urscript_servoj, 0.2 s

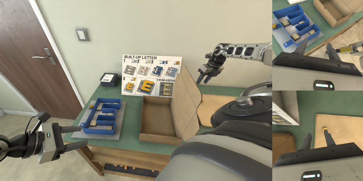R joints 42 103 -65 65 -70 66 -9, 255 -720 162, 13 -7 -99, -50 -87 0, 43. L joints 53 40 -69 109 -91 51 -35, 394 -10 139, 1 -77 -64, -100 0 0, 64. Torso joints 462. Base. Head -39 39. Camera 106 -54 526, 60 -49 -63, -63 -77 0
servoj([0.7379, 1.8028, -1.1400, 1.1342, -1.2173, 1.1536, -0.1592]) # right
rq_move(156) # right
servoj([0.9246, 0.6929, -1.2004, 1.9072, -1.5953, 0.8918, -0.6133]) # left
rq_move(106) # left
set_torso([0.462])
set_base([0.000, 0.000, 0.0000])
set_head([-0.6845, 0.6828])

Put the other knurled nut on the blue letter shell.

servoj([0.6970, 1.7313, -1.2354, 1.0198, -1.1525, 1.1232, -0.2233]) # right
set_base([0.000, 0.000, -0.0001])
